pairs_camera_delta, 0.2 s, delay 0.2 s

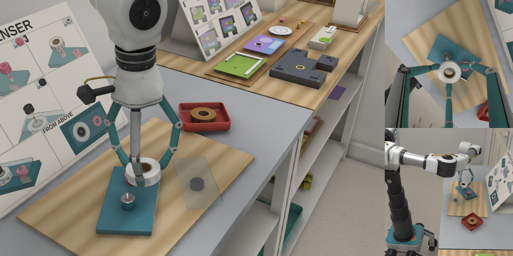R -85 72 788, -1 83 56, 4 -56 83, 54, tips 0 -32 199, 29 18 199, -29 17 199. Camera 592, 2 -83 -56

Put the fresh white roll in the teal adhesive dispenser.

position x=-26 y=+22 z=-13 rotation rx=+0.0 ry=-0.3 rz=+0.4 grip=-15 thumb thumb_x=+0 thumb_y=+10 thumb_z=-2 index index_x=-14 index_y=-8 index_z=-3 middle middle_x=+15 middle_y=-8 middle_z=-4
